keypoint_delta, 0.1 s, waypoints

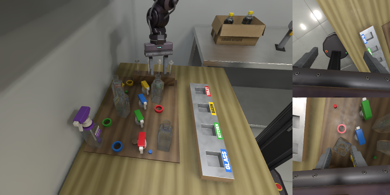R 47 371 535, 4 97 -26, -99 0 -14, 47. L 364 175 52, 0 100 0, -74 0 67, 110. Base. Camera 562, -1 70 71, 100 2 0

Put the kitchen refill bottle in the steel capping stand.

R500517500499501501499500501 L499500500 B500500500
